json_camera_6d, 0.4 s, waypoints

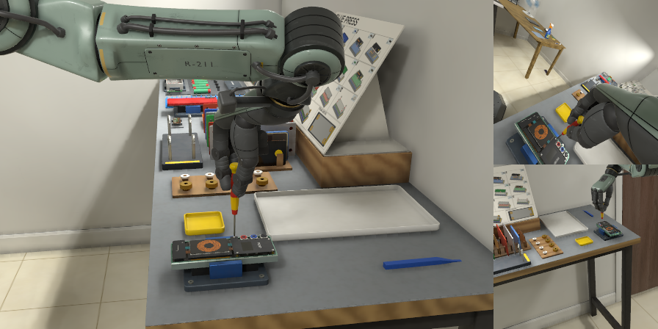R -15 26 752, -6 89 45, -45 -42 78, 0, tips 21 45 148, 31 67 150, 8 62 149, -14 50 69. Base. Camera 425, 0 -94 -35
{"arm": {"position": [-0.015, 0.026, 0.752], "rotation": [-0.888, 0.156, -0.432, -0.455, -0.424, 0.783], "gripper": 0.000, "thumb": [0.021, 0.045, 0.148], "index": [0.031, 0.067, 0.150], "middle": [0.008, 0.062, 0.149], "ring": [-0.014, 0.050, 0.069]}, "base": [0.000, 0.000, 0.000]}

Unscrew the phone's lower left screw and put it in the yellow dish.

{"arm": {"position": [-0.015, 0.026, 0.754], "rotation": [-0.772, 0.208, -0.600, -0.630, -0.378, 0.679], "gripper": 0.000, "thumb": [0.022, 0.051, 0.147], "index": [0.030, 0.061, 0.149], "middle": [0.008, 0.062, 0.149], "ring": [-0.014, 0.050, 0.069]}, "base": [0.000, 0.000, 0.000]}
